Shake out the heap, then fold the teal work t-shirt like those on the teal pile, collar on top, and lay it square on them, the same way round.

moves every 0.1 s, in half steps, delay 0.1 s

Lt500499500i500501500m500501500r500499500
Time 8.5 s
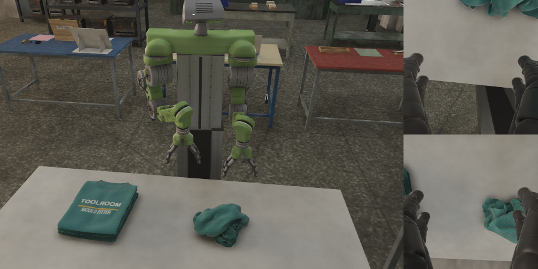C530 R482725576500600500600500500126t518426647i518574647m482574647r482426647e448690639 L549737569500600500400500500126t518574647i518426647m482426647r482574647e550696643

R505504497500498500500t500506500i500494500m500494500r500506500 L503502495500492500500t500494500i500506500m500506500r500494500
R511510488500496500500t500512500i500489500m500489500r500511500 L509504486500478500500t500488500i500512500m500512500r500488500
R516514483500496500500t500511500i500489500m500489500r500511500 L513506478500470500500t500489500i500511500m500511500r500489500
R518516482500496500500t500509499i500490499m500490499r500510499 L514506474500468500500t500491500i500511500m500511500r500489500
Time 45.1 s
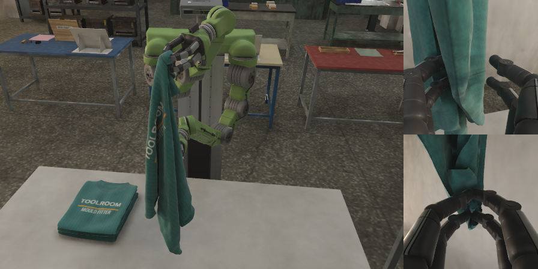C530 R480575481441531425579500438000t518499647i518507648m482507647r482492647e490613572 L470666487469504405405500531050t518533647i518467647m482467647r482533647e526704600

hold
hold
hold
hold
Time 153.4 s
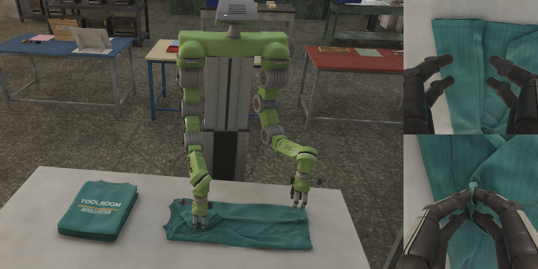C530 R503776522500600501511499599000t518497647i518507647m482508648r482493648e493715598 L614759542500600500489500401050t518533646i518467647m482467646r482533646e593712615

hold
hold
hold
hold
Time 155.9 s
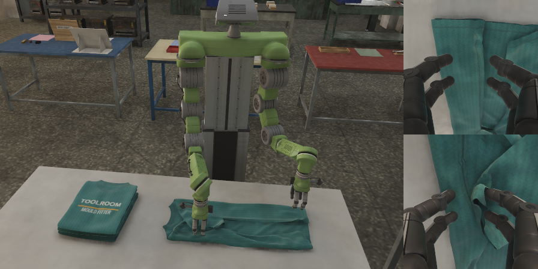C530 R503776517500600501511499599041t518472647i518528646m482528646r482471646e494713594 L614759542500600500489500401050t518533646i518467647m482467646r482533646e593712615

R502476482
R504472490
R508466496
R510464500
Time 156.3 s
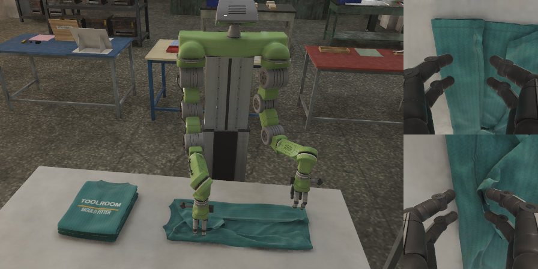C530 R504771513500600500511500599041t518472647i518528646m482528646r482471646e494711589 L614759542500600500489500401050t518533646i518467647m482467646r482533646e593712615

R512466502
R514468502
R514474504
R518476508
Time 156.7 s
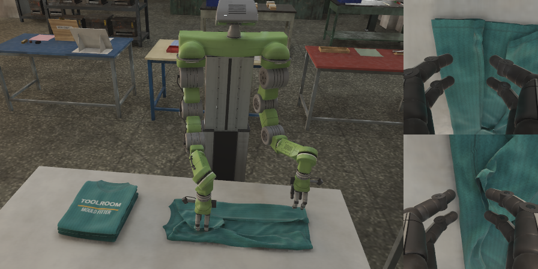C530 R506764513500600500511500599041t518472647i518528646m482528646r482471646e495709589 L614759542500600500489500401050t518533646i518467647m482467646r482533646e593712615

R522478512
R526478514
R528480516
R530484518
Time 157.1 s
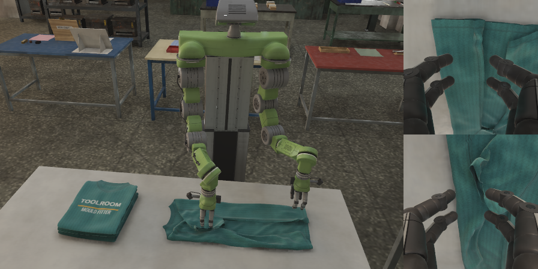C530 R511760515500600500511500599041t518472647i518528646m482528646r482471646e497708590 L614759542500600500489500401050t518533646i518467647m482467646r482533646e593712615

R530488520
R520490512
R506496506
hold
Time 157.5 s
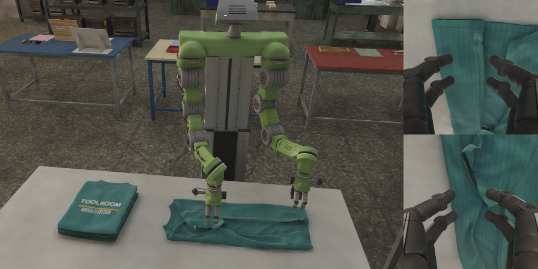C530 R516758518500600500511500599041t518472647i518528646m482528646r482471646e499708592 L614759542500600500489500401050t518533646i518467647m482467646r482533646e593712615

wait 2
L496498504 B500501500
L494498504 B501502500
L492498504 B501504500
L492500504 B502505500
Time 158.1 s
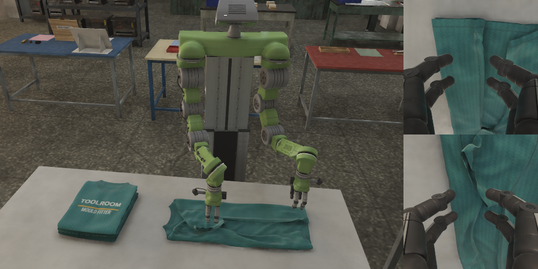C530 R517758518500600500511500599041t518472647i518528646m482528646r482471646e499708592 L614759543500600500489500401050t518533646i518467647m482467646r482533646e593712615

L488500506 B502506500
L486500508 B503507500
L482498508 B503508500
L482498508 B503509500
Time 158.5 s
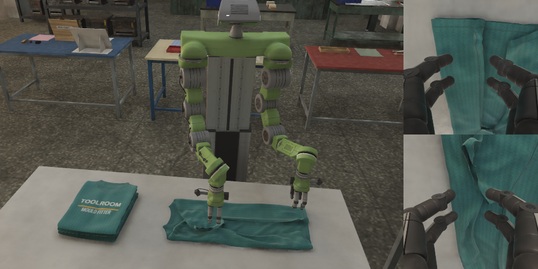C530 R519758517500600500511500599041t518472647i518528646m482528646r482471646e502708591 L614759542500600500489500401050t518533646i518467647m482467646r482533646e595713615

L480498508 B503510500
L478500510 B504511500
L476500512 B504512500
L474500510 B505513500
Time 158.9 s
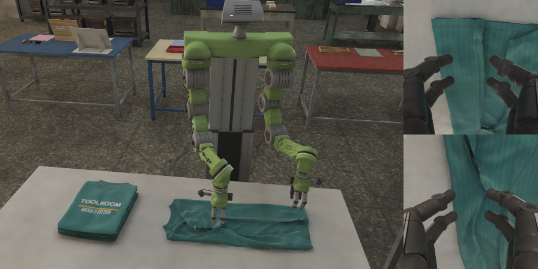C530 R523758516500600500511500599041t518472647i518528646m482528646r482471646e506708589 L614759542500600500489500401050t518533646i518467647m482467646r482533646e598713616

L472498510 B505514500
L472500512 B505514500
L470498512 B505515500
L468498514500500500500 B505515500
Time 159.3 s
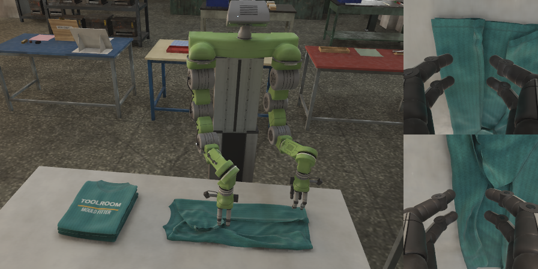C530 R529758513500600500511500599041t518472647i518528646m482528646r482471646e511708587 L614759542500600500489500401050t518533646i518467647m482467646r482533646e603713617

L466500513 B506516500
L468500514 B506516500
L468498512 B506516500
L468500512 B505516500
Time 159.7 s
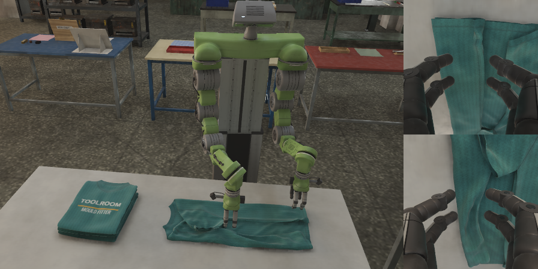C530 R536758511500600500511500599041t518472647i518528646m482528646r482471646e518708585 L614759542500600500489500401050t518533646i518467647m482467646r482533646e608714617

L466498513 B506517500
L466498513 B506517500
L468500514 B506516500
L468500512 B505516500
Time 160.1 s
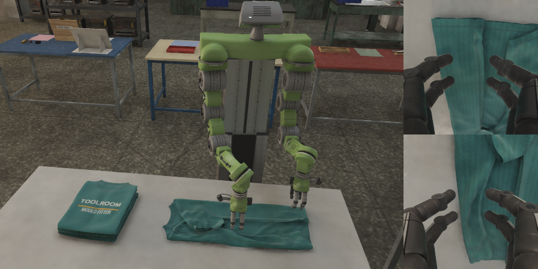C530 R543758509500600500511500599041t518472647i518528646m482528646r482471646e525708583 L614758542500600500489500401050t518533646i518467647m482467646r482533646e615714617

L466500511 B505516500
L468498514 B505516500
L470498514 B506515500
L470498512 B506514500
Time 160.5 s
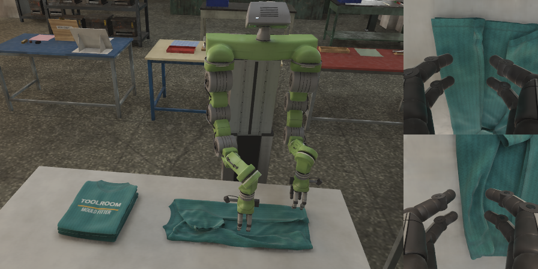C530 R550758507500600500511500599041t518472647i518528646m482528646r482471646e532708581 L614759543500600500489500401050t518533646i518467647m482467646r482533646e621715617

L472500510 B505513500
L472500510 B504513500
L474498510 B504513500
L476498512 B504512500
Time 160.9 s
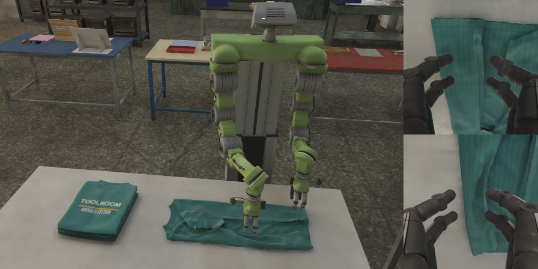C530 R555758504500600501511500599041t518472647i518528646m482528646r482471646e538708578 L614759542500600500489500401050t518533646i518467647m482467646r482533646e627715616

L480498510 B504510500
L482500508 B503509500
L482500506 B503508500
L484500506 B503508500
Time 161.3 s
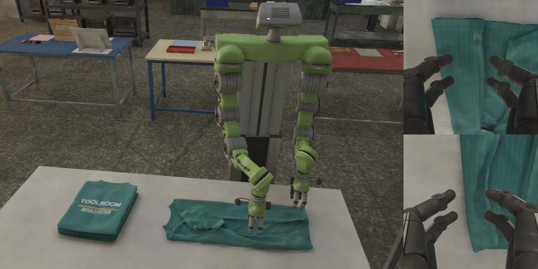C530 R560758503500600500511500599041t518472647i518528646m482528646r482471646e542708577 L614759542500600500489500401050t518533646i518467647m482467646r482533646e631715615

L486498506 B502507500
L488498506 B502505500
L492498506 B501503500
L494498504 B501503500
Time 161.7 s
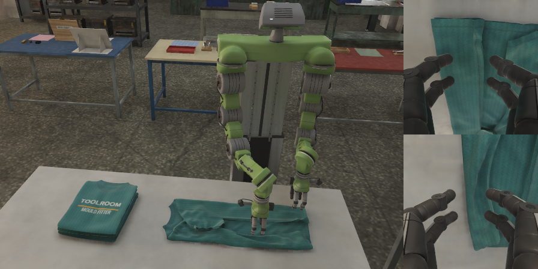C530 R563758502500600500511500599041t518472647i518528646m482528646r482471646e545708576 L614759542500600500489500401050t518533646i518467647m482467646r482533646e634715614

hold
L498498502
hold
hold
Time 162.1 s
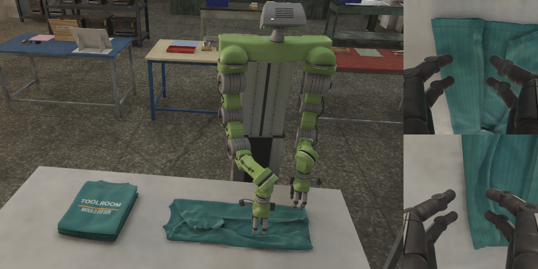C530 R564758502500600500511500599041t518472647i518528646m482528646r482471646e546708576 L614759542500600500489500401050t518533646i518467647m482467646r482533646e635715614

R518500504500514500500 L506500510500486500500t500495500i500505500m500505500r500496500
R536500507500530500500 L512500520500470500500
R544500509500536500500 L516500524500464500500t500499500i500501500m500501500r500499500
R546500507498536500500 L516502524500464500500t500494499i500510498m500509498r500490498
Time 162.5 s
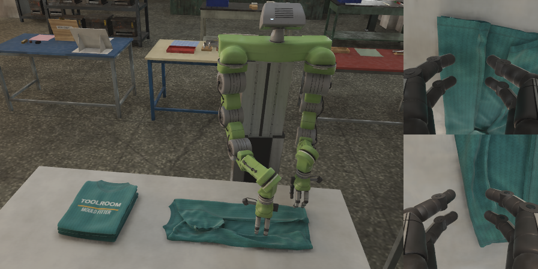C530 R568758503500600501524499597041t518472647i518528646m482528646r482471646e547709576 L615759545500600500503500400042t518529646i518471647m482471646r482530646e636716616

R546504507500534500500 L514504522500464500500t500499500i500501500m500501500r500498500
R544504507500534500500 L514504520500466500500t500496499i500506499m500506499r500495499
R544504507500536500500 L512504518500466500500t500502501i500497501m500497501r500503501
R542506505498536498500 L512504516500464500500r500502501
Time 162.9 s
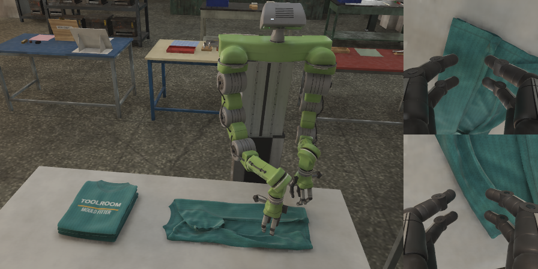C530 R578759504499600501548500588041t518472647i518528646m482528646r482471646e551709575 L619759549500600499529499404035t518526646i518476646m482475646r482525646e637717621

R544504505498534498500 L512506516502464500500
R544506505500534500500 L512506516502466500500
R544506503500536500500 L510506514500466498500i500499500
R544506503500536500500 L510506510500464498500
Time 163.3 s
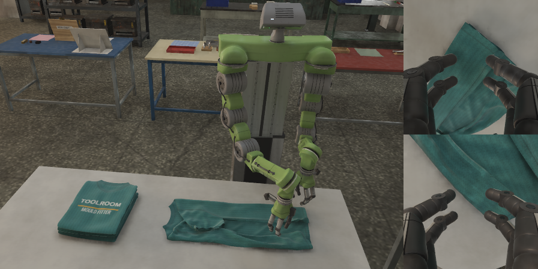C530 R587761504499600500569500572041t518472647i518528646m482528646r482471646e555709574 L621761552500600500552500415040t518528647i518473647m482472646r482528647e637718624

R544508505498536498500 L510506508500464500500
R544508503498534498500 L510508506500464500500
R544508503500534500500 L508508506500466500500
R544508503500536500500 L508508506500466500500
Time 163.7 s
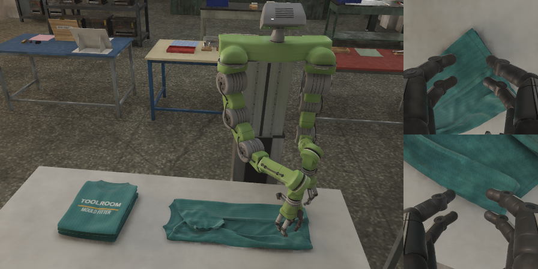C530 R597763504500600500586500552041t518472647i518528646m482528646r482471646e559708572 L623762553500600500573500432040t518528647i518472647m482472646r482528647e638719626

R544510501498536498500 L508510506500466500500
R544512501498536498500 L508512504500464500500
R544512503500534500500 L508514504500464500500
R542514503500534500500 L506516504500466500500
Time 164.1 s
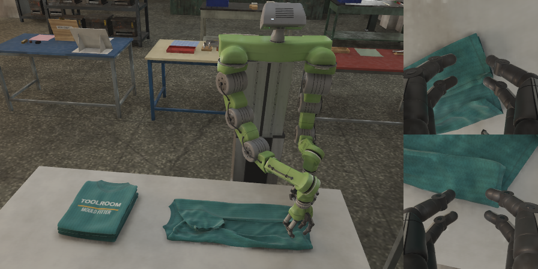C530 R607765504500600500596500528041t518472647i518528646m482528646r482471646e565705570 L625765554500600500588500453040t518528647i518472647m482472646r482528647e638720628

R544516501498536498500 L506516504500466500500
R544516501498536498500 L506518504500464500500
R544516499500536498500 L506518502500464500500
R540514499500534498500 L506516502500468498500
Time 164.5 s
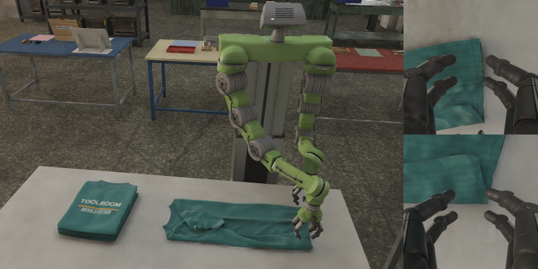C530 R616769504499600500600501502041t518472647i518528646m482528646r482471646e571702567 L627769554500600500597500477040t518528647i518472647m482472646r482528647e637721629

R526508500498520498500 L502510502500480500500
L498504502500492500500
L498498502
R496498502500500500500
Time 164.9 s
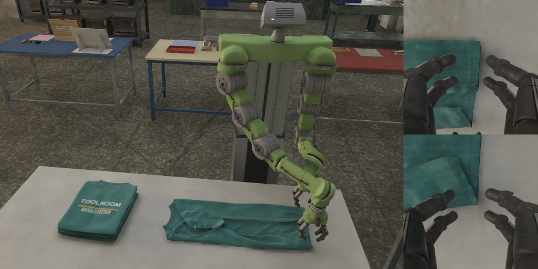C530 R621771504500600500599500490041t518472647i518528646m482528646r482471646e575698565 L628771554500600500599500490040t518528647i518472647m482472646r482528647e637721629

hold
hold
R500508500 L502508504
R502516498 L504516506
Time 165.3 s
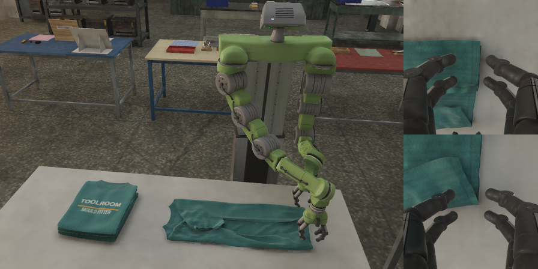C530 R621771504500600500599500490041t518472647i518528646m482528646r482471646e575698565 L628771554500600500599500490040t518528647i518472647m482472646r482528647e637721629

R502520498 L504520506
R502518498 L504520506
R502520498 L504520504
R500520498 L502522504
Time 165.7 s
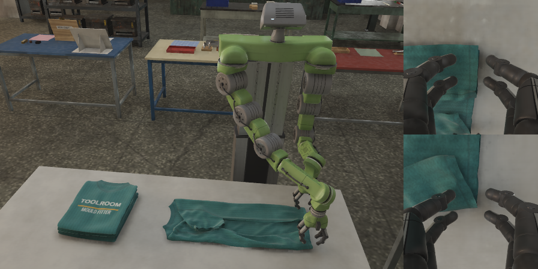C530 R622776503500600500599500490041t518472647i518528646m482528646r482471646e576695563 L629775555500600500599500489040t518528647i518472647m482472646r482528647e637722631

R500518500 L500522502
R498520502 L498520502
R498520502 L498520502
R498518502 L498520502
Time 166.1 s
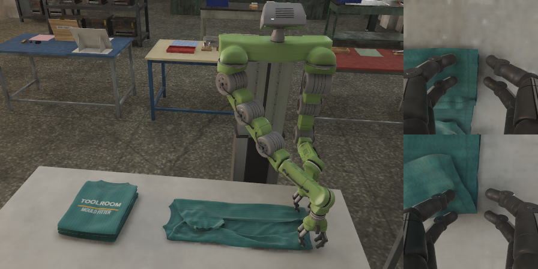C530 R622780503500600500599500490041t518472647i518528646m482528646r482471646e578692561 L629780555500600501599500490040t518528647i518472647m482472646r482528647e637722632

R498512502 L498512502
hold
hold
Rr500501500
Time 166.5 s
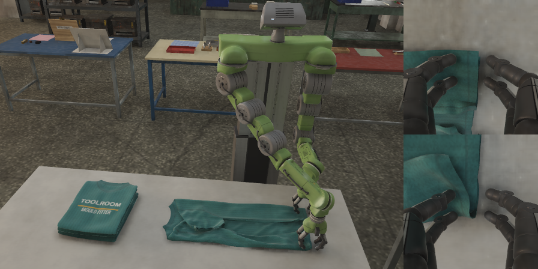C530 R622783502500600500599500489041t518472647i518528646m482528646r482472646e579689559 L629782555500600500599500489040t518528647i518472647m482472646r482528647e637722632

hold
hold
hold
L498500502
Rt501500500
Rr500500501
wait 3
Rt499505500i500495500m500495500r500506500 Lt500494499i500505500m500504500r500495500
Lt500494500
R498502502t500505500i500495500r500506499 Lt500494500i500505500m500504500r500495500
R498502502t500505500i500495500m500495500r500506499 Lt500495500i500505500m500504500r500495500
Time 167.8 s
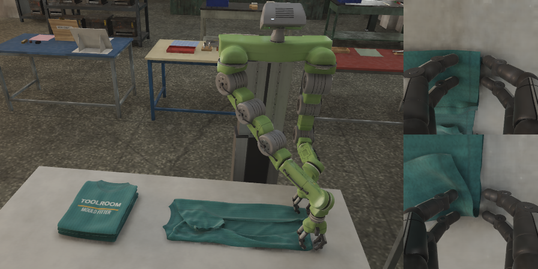C530 R622783502500600500599500490032t518476646i518524646m482524646r482476647e579689559 L629782555500600500599500489031t518523647i518476647m482475646r482524647e637722632

Rt500505500i500495500r500506500 Lt500495500i500505500m500504500r500495500
Rt500505500i500495500m500495500 Lt500495500i500505500m500504500r500495500
Rt500505500i500495500m500495500r500505500 Lt500495500i500505500m500504500r500495500
Rt500504500i500495500m500495500r500505500 L498502502t500495500i500505500m500504500r500495500
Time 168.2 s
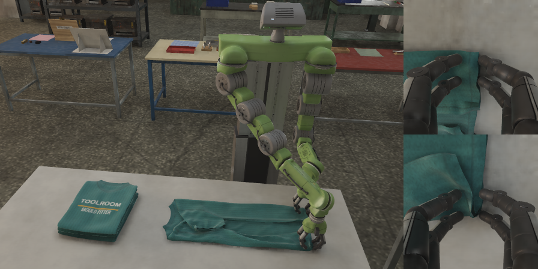C530 R622783502499600500599501490022t518481646i518519646m482519646r482481647e580688558 L629782555500600500599500489020t518517647i518481647m482479646r482518647e637722632

R500502502t500505500i500495500m500495500r500505500 Lt500495500i500505500m500504500r500495500
Rt500504500i500495500m500495500r500505500 L500502502t500495500i500505500m500504500r500495500
Rt500505500i500495500m500495500r500505500 Lt500494500i500506500m500504501r500494500
Rt500505500i500495500m500495500r500505500 Lt500494500i500506500m500505500r500494500
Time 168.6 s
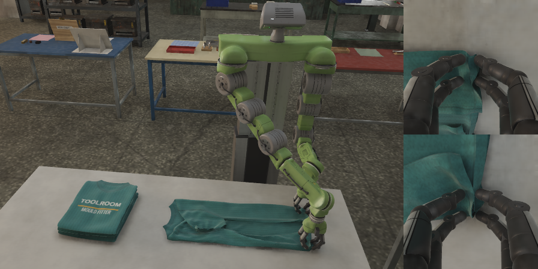C530 R622783502499600500599501490012t518486647i518514647m482514647r482486647e580688558 L629783555500600500599500489009t518511647i518486647m482482647r482514647e637722632

Rt500505500i500494500m500495500r500505500 Lt500494500i500506500m500506500r500493500
Rt500505500i500494500m500495500r500506500 Lt500494499i500507499m500506499r500493499
Rt500501500i500493500m500495500r500506500 Lt500494500i500507500m500506500r500492499
R498502502i500492499m500495500r500506500 Li500507499m500506500r500493499
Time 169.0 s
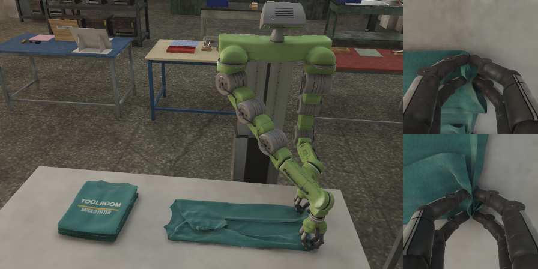C530 R622782502500600500599500490005t518489647i518510648m482508647r482491647e580688558 L629783555500600500599500489000t518505647i518490648m482487647r482508647e637722632

Ri500491498m500494499r500507499 Lt500498499i500503499r500494500
Ri500491498m500493499r500508499 L500504502m500507499r500494499
R498502504t500508497i500487494m500488495r500513494 Lt500488495i500515494m500512495r500488494
Rt500522489i500469481m500469481r500532480 Lt500475486i500533480m500531482r500470480
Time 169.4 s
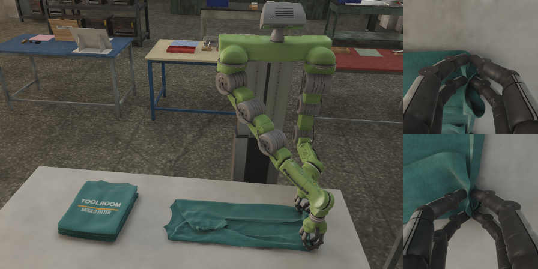C530 R622782502500600500599500489003t518488647i518506648m482508649r482492649e580688558 L629782555500600500599500489000t518504648i518491648m482488648r482505648e637722632

Rt500534479i500456464m500455464r500546463 L500502502t501467476i500545464m500545466r500457463
Rt500537475i500453458m500452458r500549457 Lt501465473i500549458m500548462r500454458
Rt500536475
Rm500456461r500545459 Lt500466474m500547462
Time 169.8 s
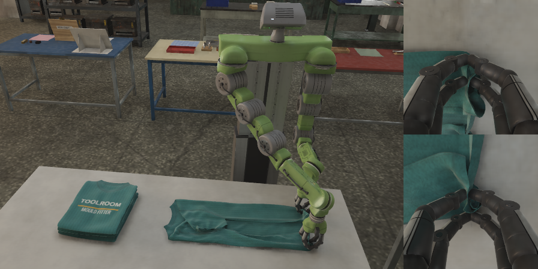C530 R622782502500600500599500490000t519490647i518505647m482504646r482496647e579689559 L629783555500600500599500490000t519501646i518492648m482489647r482503646e637722632

R498502502 L498502502r500455461
L496504500
Lm500545464r500455462
R498504502 Lm500547463
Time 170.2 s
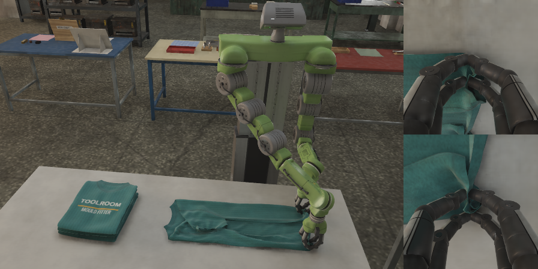C530 R622782503500600500599500490000t518490647i518505647m482504646r482496647e579689559 L629783555500600500600500490000t518501646i518492648m482489646r482502645e637722632

hold
R498502502
Lr500457463
R498502502
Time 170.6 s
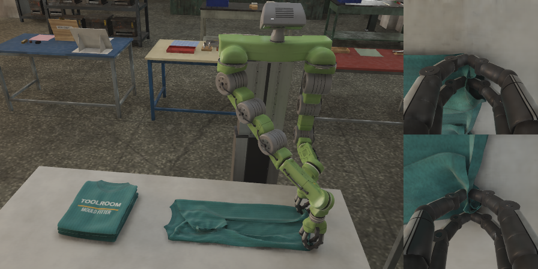C530 R622783503500600500599500490000t518490647i518505647m482504646r482496647e580688558 L629783555500600500599500490000t518501646i518492648m482489646r482502645e637722631

hold
hold
R498500502 L498500502
L498502502
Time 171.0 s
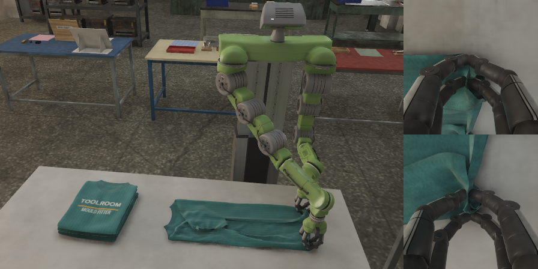C530 R622782503500600500599500490000t518490647i518505647m482504646r482496647e580688558 L629783555500600500599500490000t518501646i518492648m482489646r482502645e637722632

R498502502
hold
hold
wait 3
R494482502 L496480504498500500500
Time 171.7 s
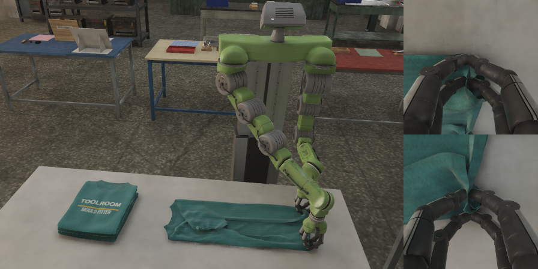C530 R622783502500600500599500490000t518490647i518505647m482504646r482496647e579689558 L629783555500600500599500489000t518501646i518492648m482489646r482502645e637722632

R490460500 L492458504496500500500
R488448500 L488448504494500500500
R486446502 L486450504494500500500
R482448504 L484452506494500500500
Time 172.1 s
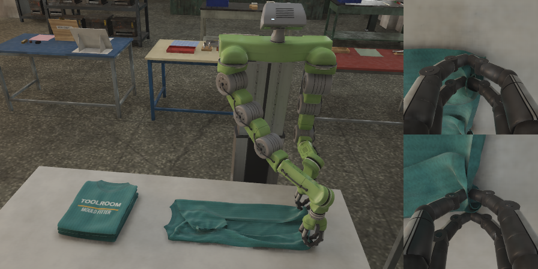C530 R621776502500600500599500490000t518490647i518505647m482504646r482496647e576696562 L628776555500600497599500490000t518501646i518492648m482489646r482502645e638722633

R480450502 L482452504494500500500
R476450502 L476452504494500502500
R474452502 L472454502494500502500
R470454502 L470456504494500500500
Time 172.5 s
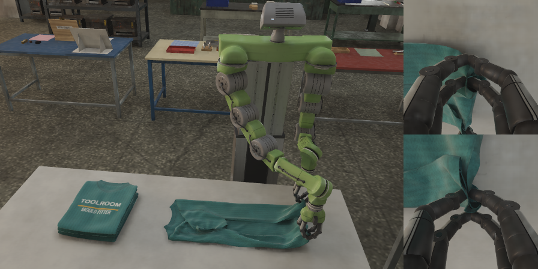C530 R617766503500600500599500490000t518490647i518505647m482504646r482496647e572700565 L624766556499600493599500490000t518501646i518492648m482489646r482502645e639720634

R466454501 L468458506494500500500
R466458501 L464460505492500502500
R464462501500500500500 L464464505492500502500
R462464501 L462466503492500502500
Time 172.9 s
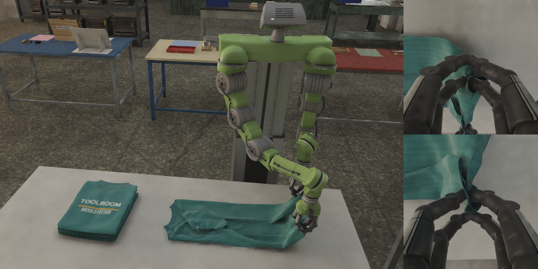C530 R611757503500600500599500490000t518490647i518505647m482504646r482496647e568702567 L618757556499599487599500490000t518501646i518492648m482489646r482502645e641719633

R462468503 L462472505494500500500
R460468503 L460470505492500502500r500459464
R458470503 L458472505492500502500
R454474503 L454474505492500502500
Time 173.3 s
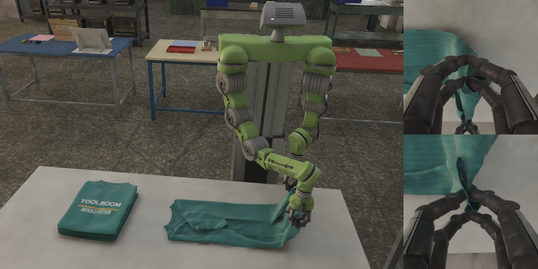C530 R603750503501600499599499490000t518490647i518505647m482504646r482496647e564703568 L610750557498598482599500490000t518501646i518492648m482489646r482500644e643719631

R452476503 L450476505492500502500
R450478505 L448480507494502500500
R452480505 L452482507494500500500
R468488504 L468488506
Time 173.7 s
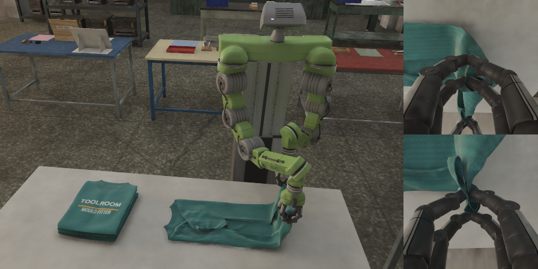C530 R593745503501600499599499490000t518490647i518505647m482504646r482496647e559704570 L600745558498597476599500489000t518501646i518492648m482489646r482500644e644719626

L488494502498500502500
hold
hold
hold
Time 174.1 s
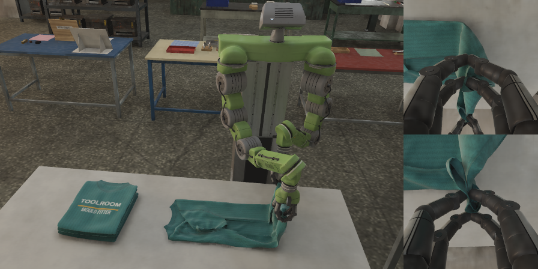C530 R589744504500600500599500490000t518490647i518505647m482504646r482496647e557704571 L596743558498597474599500490000t518501646i518492648m482489646r482500644e643719624

hold
hold
hold
hold
